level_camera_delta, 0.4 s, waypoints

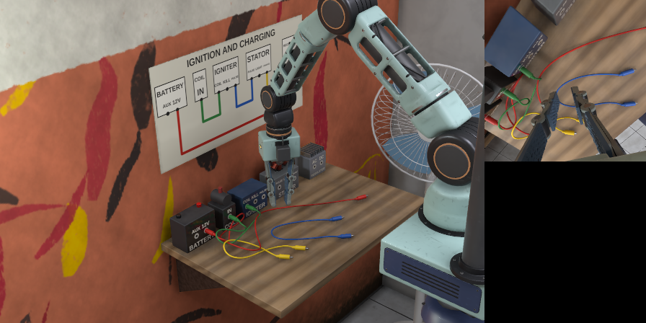R 57 892 1517, -1 100 0, 98 1 19, 27. Base. Camera 986, -2 46 89, 100 5 0

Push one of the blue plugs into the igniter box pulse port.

R590503465500603499500
